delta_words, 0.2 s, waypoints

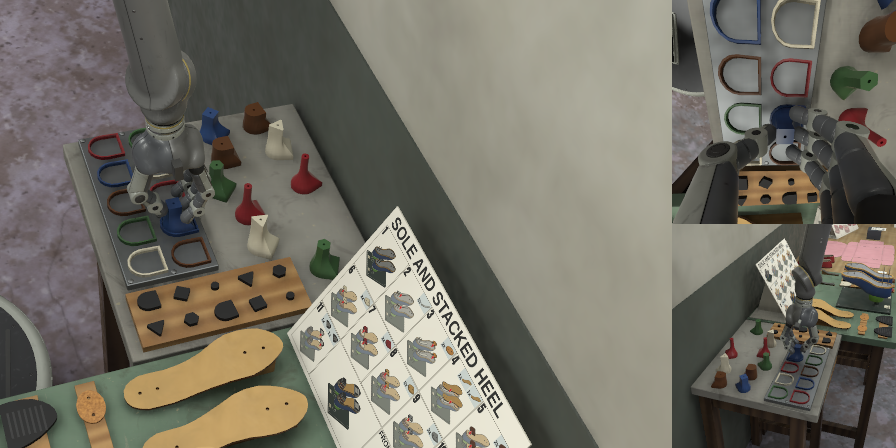R -112 1365 1247, 7 100 3, 92 -7 38, 19, tips 0 -21 176, 30 15 177, 0 21 179, -30 14 178. Base. Camera 1437, 9 74 67, 99 -12 0

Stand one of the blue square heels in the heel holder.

R up 2 open 4t500497500i500503500m500503500r500503500
